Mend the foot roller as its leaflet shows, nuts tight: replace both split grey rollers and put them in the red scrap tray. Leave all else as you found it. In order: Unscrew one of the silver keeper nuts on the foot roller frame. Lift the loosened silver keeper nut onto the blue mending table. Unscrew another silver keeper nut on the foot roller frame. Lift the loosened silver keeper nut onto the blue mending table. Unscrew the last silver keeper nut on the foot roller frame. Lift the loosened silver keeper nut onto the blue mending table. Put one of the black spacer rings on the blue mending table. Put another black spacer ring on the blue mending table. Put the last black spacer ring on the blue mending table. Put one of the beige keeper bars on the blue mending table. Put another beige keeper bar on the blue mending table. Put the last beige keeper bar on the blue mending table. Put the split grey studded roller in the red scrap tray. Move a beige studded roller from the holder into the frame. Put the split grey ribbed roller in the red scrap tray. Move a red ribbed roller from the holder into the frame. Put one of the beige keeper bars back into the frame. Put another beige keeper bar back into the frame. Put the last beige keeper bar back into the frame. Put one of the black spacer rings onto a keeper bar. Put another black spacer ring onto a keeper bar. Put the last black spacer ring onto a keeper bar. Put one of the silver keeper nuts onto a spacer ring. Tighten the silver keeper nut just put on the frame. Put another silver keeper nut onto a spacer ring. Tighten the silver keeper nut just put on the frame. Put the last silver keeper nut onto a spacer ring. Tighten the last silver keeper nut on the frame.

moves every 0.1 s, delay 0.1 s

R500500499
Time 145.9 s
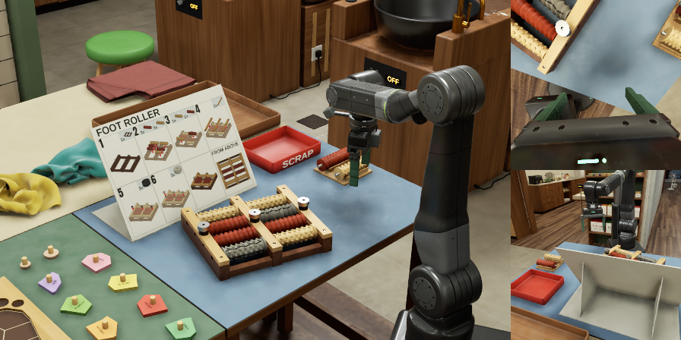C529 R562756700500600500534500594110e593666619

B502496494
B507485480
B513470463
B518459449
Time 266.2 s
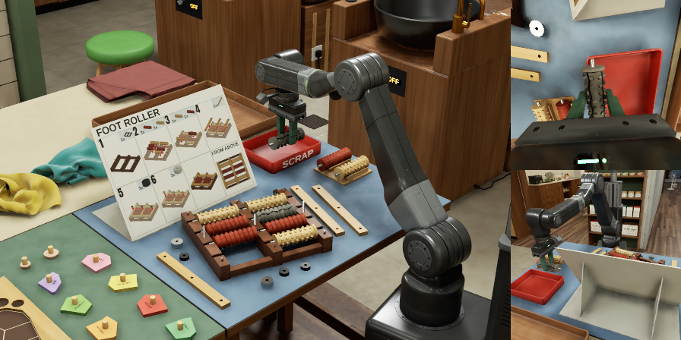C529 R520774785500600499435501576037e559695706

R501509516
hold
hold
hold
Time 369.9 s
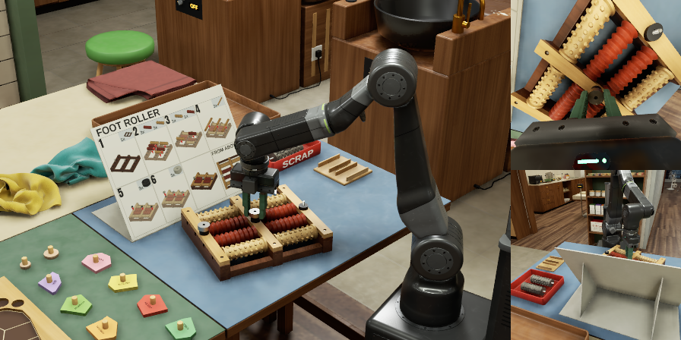C529 R497776683500600500586500449029e570670651

R501501501500554500500
R501501501500554500500
R501502500500551500510
R501502500500532500508
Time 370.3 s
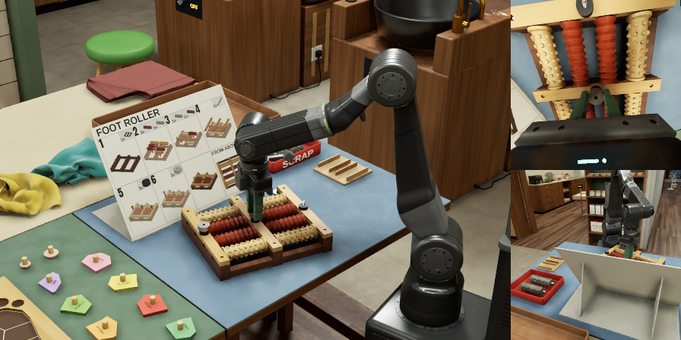C529 R497776683500600500521500402029e570670651

hold
R501501500
R501499500500497500500
R501498500500477500500
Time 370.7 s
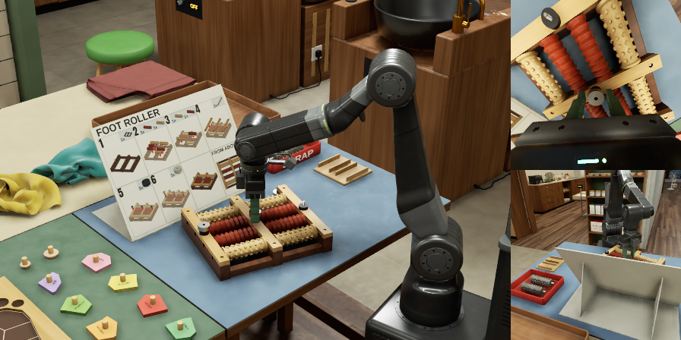C529 R497776683500600500503500400037e570670651

R501498500500455500500
R501499500500447501500
R501500500500445501500
R501499500500445500500
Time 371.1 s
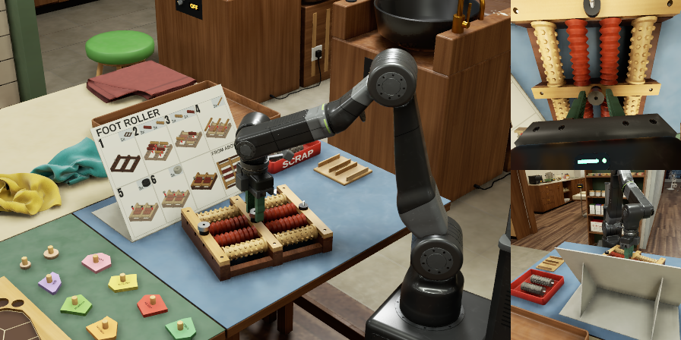C529 R497776683499600500564500423037e570670651

R500499500500445500500
R500500500500445500500
R501500500500445500500
R501499500500445500500
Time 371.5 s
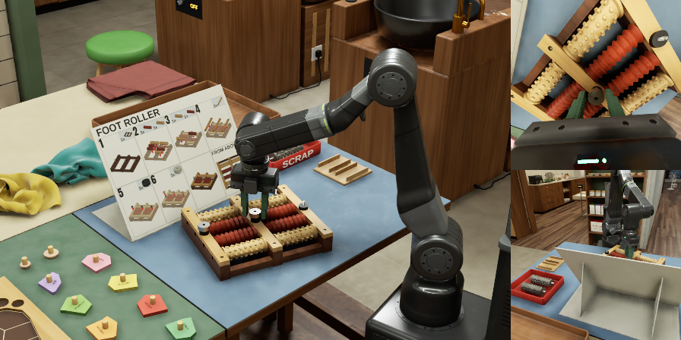C529 R497776683500600500600500497037e570670651

R501499500500445500500
R501500500500445500500
R501500500500445500500
R501499500500445501500
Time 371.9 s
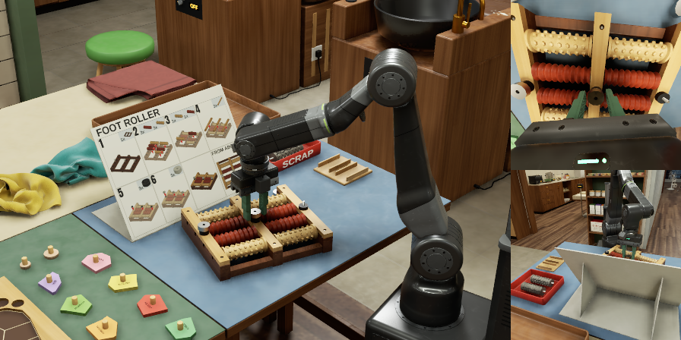C529 R497776683500600500568500573037e570670651

R501499500500445501500
R501500500501445500500
R500500500501445500500
R500499500500446500500
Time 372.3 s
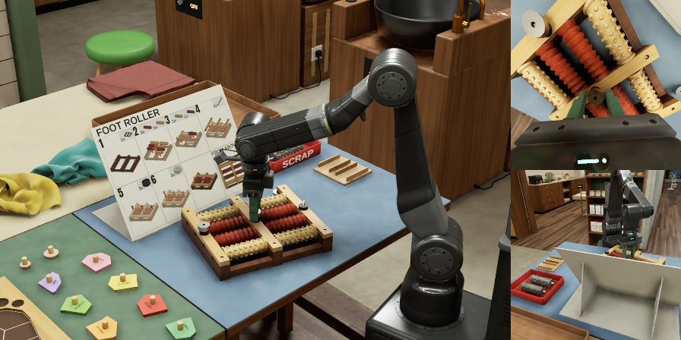C529 R497776683500600500490500600037e570670651

R501499500500446500500
R501500500500445500500
R501500500500445500500
R501499500500445501500
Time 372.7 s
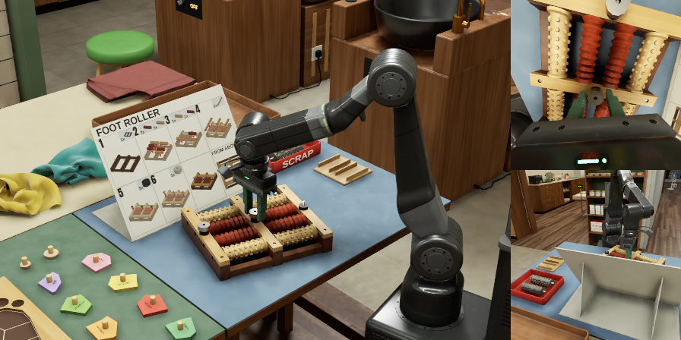C529 R497776683500600500419500559037e570670651

R501499500500445501500
R501499500500445500500
R500500500501445500500
R500500500500445501500
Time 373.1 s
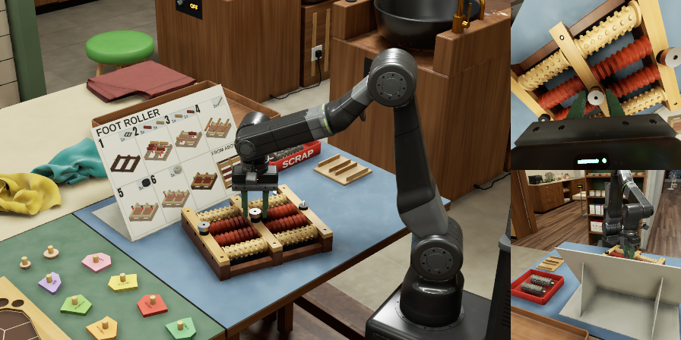C529 R497776683500600500401500489037e570670651

R501499500500449500480
R501499500500469500500
R501500499500489500500
hold
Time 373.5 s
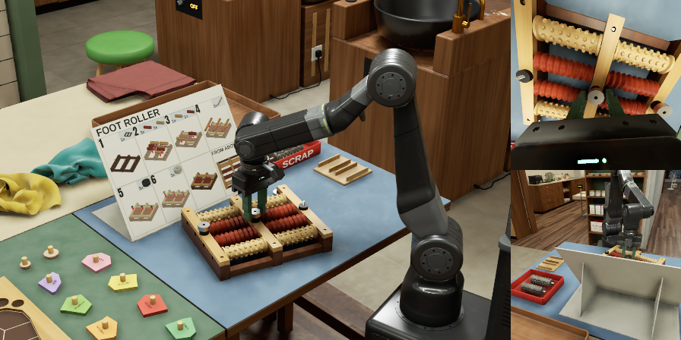C529 R497776683500600500431500428037e570670651

hold
hold
hold
hold
R501499500500524501500
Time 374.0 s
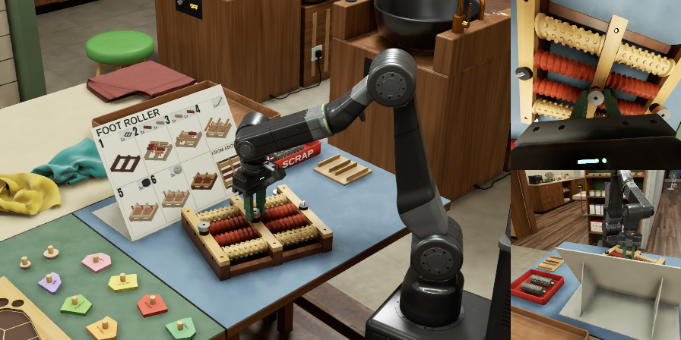C529 R497776683500600500431500427029e570670651

R501499500500547500500
R501499500500554500500
R501499500500555500500
R501499500500555500500
